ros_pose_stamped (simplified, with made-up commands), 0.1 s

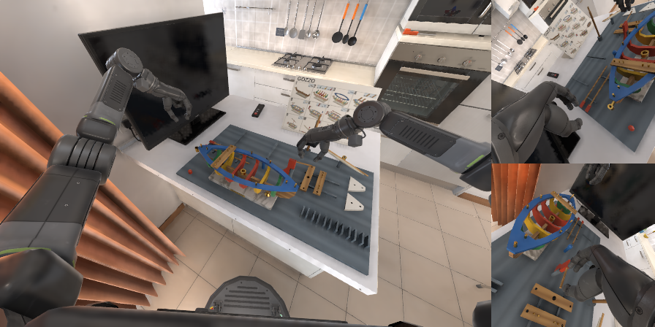R 513 -208 1061, 0 1 -100, 46 89 1, 33, tips 15 22 125, 24 71 125, 6 71 126, -9 40 66, -21 39 60. L 638 288 1134, 0 0 -100, -59 81 0, 25, tips 15 -27 124, 24 -66 125, 6 -67 125, -10 -41 66, -21 -39 60. Base. Head 3 47. Camera 73 4 1484, 68 3 -73, 5 -100 0
right_pose: {position: {x: 0.5127, y: -0.2082, z: 1.0612}, orientation: {x: -0.235, y: -0.972, z: -0.005, w: 0.002}}
right_gripper: {position: 0.0331}
right_thumb: {thumb_x: 0.0146, thumb_y: 0.0225, thumb_z: 0.1248}
right_index: {index_x: 0.0239, index_y: 0.0705, index_z: 0.1252}
right_middle: {middle_x: 0.0060, middle_y: 0.0705, middle_z: 0.1256}
right_ring: {ring_x: -0.0095, ring_y: 0.0403, ring_z: 0.0659}
right_little: {little_x: -0.0211, little_y: 0.0393, little_z: 0.0596}
left_pose: {position: {x: 0.6377, y: 0.2879, z: 1.1341}, orientation: {x: 0.309, y: -0.951, z: 0.001, w: 0.002}}
left_gripper: {position: 0.0246}
left_thumb: {thumb_x: 0.0149, thumb_y: -0.0270, thumb_z: 0.1244}
left_index: {index_x: 0.0236, index_y: -0.0664, index_z: 0.1254}
left_middle: {middle_x: 0.0065, middle_y: -0.0668, middle_z: 0.1251}
left_ring: {ring_x: -0.0100, ring_y: -0.0405, ring_z: 0.0659}
left_little: {little_x: -0.0211, little_y: -0.0386, little_z: 0.0597}
base: {forward: 0.0000, left: 0.0000, turn_left: 0.000}
head: {pan: 0.050, tilt: 0.819}

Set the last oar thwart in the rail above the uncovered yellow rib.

right_pose: {position: {x: 0.5098, y: -0.2712, z: 1.0539}, orientation: {x: -0.232, y: -0.973, z: -0.002, w: 0.003}}
right_gripper: {position: 0.0330}
right_thumb: {thumb_x: 0.0147, thumb_y: 0.0225, thumb_z: 0.1248}
right_middle: {middle_x: 0.0060, middle_y: 0.0709, middle_z: 0.1257}
right_ring: {ring_x: -0.0095, ring_y: 0.0395, ring_z: 0.0658}
right_little: {little_x: -0.0209, little_y: 0.0395, little_z: 0.0596}
left_pose: {position: {x: 0.6376, y: 0.2877, z: 1.1343}, orientation: {x: 0.309, y: -0.951, z: 0.000, w: 0.002}}
left_gripper: {position: 0.0245}
left_thumb: {thumb_x: 0.0152, thumb_y: -0.0274, thumb_z: 0.1244}
left_index: {index_x: 0.0236, index_y: -0.0661, index_z: 0.1254}
left_ring: {ring_x: -0.0100, ring_y: -0.0406, ring_z: 0.0659}
left_little: {little_x: -0.0208, little_y: -0.0386, little_z: 0.0598}
base: {forward: -0.0001, left: 0.0000, turn_left: 0.000}
head: {pan: 0.048, tilt: 0.818}
